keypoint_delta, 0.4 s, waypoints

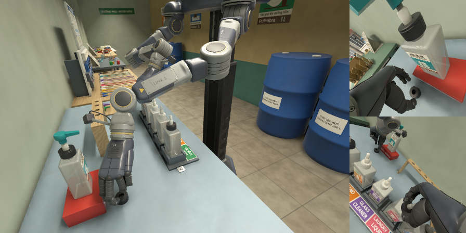R -134 274 716, 1 100 -1, -78 0 -62, 24, tips 12 26 124, 24 62 124, 6 68 125, -10 40 63, -21 39 57. L -172 372 303, 0 100 0, 11 0 99, 48, tips 15 -16 124, 24 -78 126, 6 -79 125, -10 -40 66, -21 -39 60. Base. Camera 1222, -2 46 89, 100 5 0

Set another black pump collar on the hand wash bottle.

R500501500491499483510500517t508531489i498488496m499482492r500500495l500500496 L500500499500500496501500505t500500500i500501500m500500500r500500500l500500500 B500500500
